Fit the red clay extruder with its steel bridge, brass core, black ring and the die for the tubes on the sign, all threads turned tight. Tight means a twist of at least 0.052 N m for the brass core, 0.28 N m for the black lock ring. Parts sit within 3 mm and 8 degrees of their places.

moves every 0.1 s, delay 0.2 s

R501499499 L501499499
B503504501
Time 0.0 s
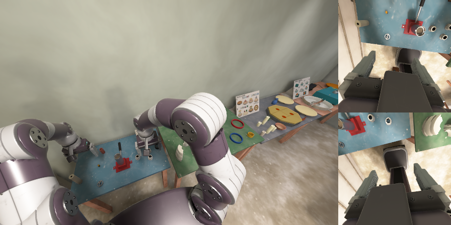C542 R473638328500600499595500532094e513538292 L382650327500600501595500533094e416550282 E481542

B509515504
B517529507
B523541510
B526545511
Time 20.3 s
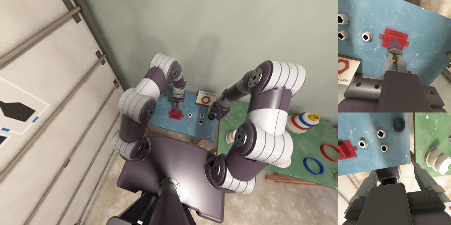C562 R574671337500600500596500472094e565553305 L513684369499600500404499526024e493569334 E516562

L500498498500496500500
L499498498500477500500
L499499499500457500500
L499500500500446500500
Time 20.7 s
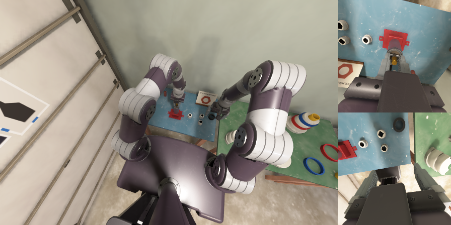C562 R574671336500600500596500472094e565553304 L513684368499600500401499516024e493569334 E516562

L500500500500443500500
L500499499500444501500
L500499499500444501500
L500499499501443500500
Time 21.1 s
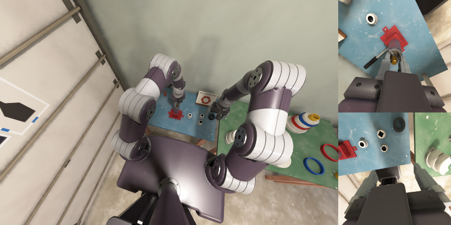C562 R574671336500600500596500472094e565553304 L513684368500600499420499440024e493569334 E516562

L500499499501443500500
L499499499500443501500
L499499499500443501500
L500500499500443500500
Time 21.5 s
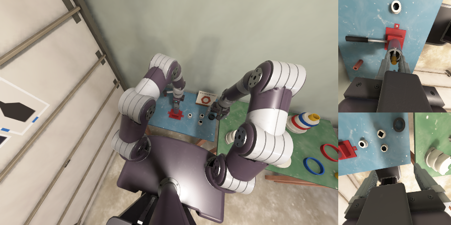C562 R574671336500600500596500472094e565553304 L513684368500600500491500400024e493569334 E516562

L500500499500444500500
L499499499500444500500
L499499500500443501500
L499499499500443501500
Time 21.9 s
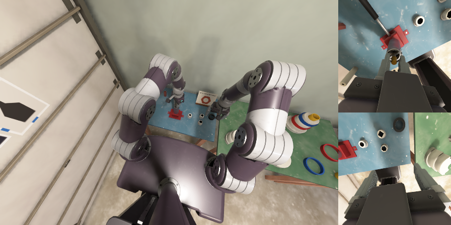C562 R574671336500600500596500472094e565553304 L513684368501600500567499425024e493569334 E516562

L500499499501444500500
L500499499501443500500
L500499499500443500500
L499499499500444500500
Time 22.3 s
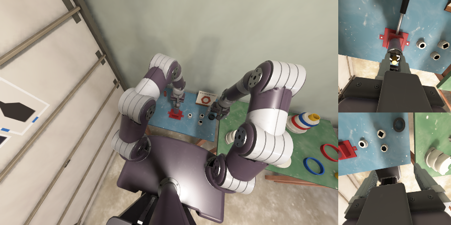C562 R574671336500600500596500472094e565553304 L513684368500600501600500500024e493569334 E516562

L499499500500443501500
L499499499500444501500
L500500499501444500500
L500500499501444500500
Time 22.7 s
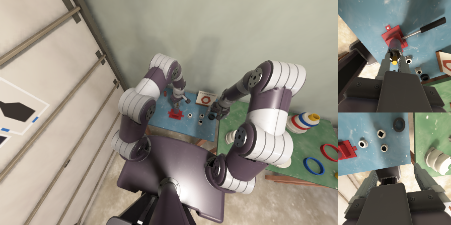C562 R574671336500600500596500472094e565553304 L513684368499600500568500573024e493569334 E516562

L499499499500443500500
L499499499500443500500
L500499500501444501500
L500499500501443501500
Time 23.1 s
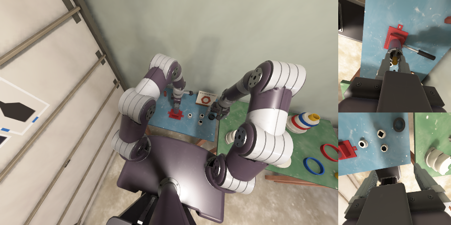C562 R574671336500600500596500472094e565553304 L513684368500600500493500600024e493569334 E516562

L500499499500447500500
L499499499500466500500
hold
hold
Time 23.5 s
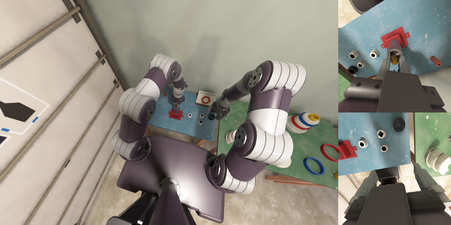C562 R574671336500600500596500472094e565553304 L513684368500600500430500571024e493569334 E516562

L500499499500500500476
hold
hold
hold
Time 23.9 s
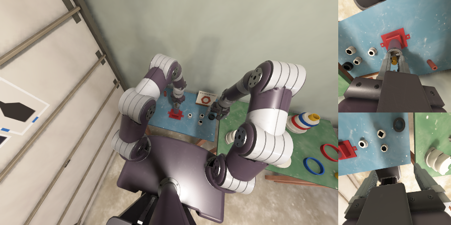C562 R574671336500600500596500472094e565553304 L513684368499600500429500570012e493569334 E516562

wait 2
L499500499500523500500
L499500499500546500500
L499500499500557499500
L500500499500556499500
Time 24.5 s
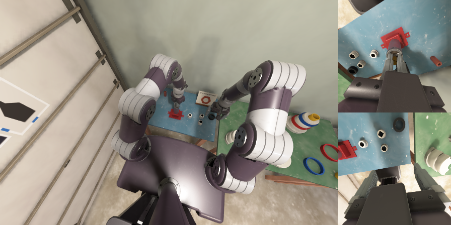C562 R574671336500600500596500472094e565553304 L513684368499600500455500589012e493569334 E516562

L500500499500557500500
L500500499500556500500
L500500499499556499500
L499500499499556499500
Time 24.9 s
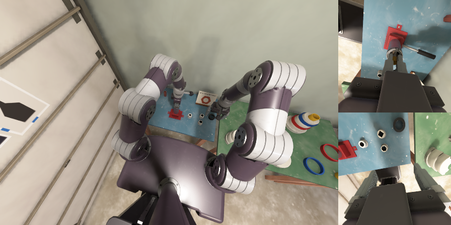C562 R574671336500600500596500472094e565553304 L513684368499600501535499594012e494569333 E516562

L499500499499556499500
L500500499499557500500
L500500499500557500500
L500500498500556499500
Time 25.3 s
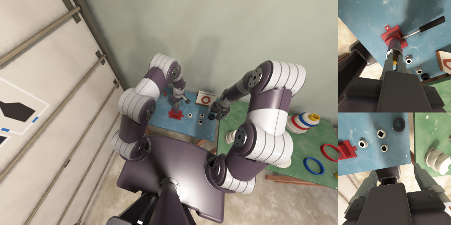C562 R574671336500600500596500472094e565553304 L513684369500600501593500537012e493569334 E516562

L499500498499556499500
L499500498499557500500
L500500499499556500500
L500500499500557500500
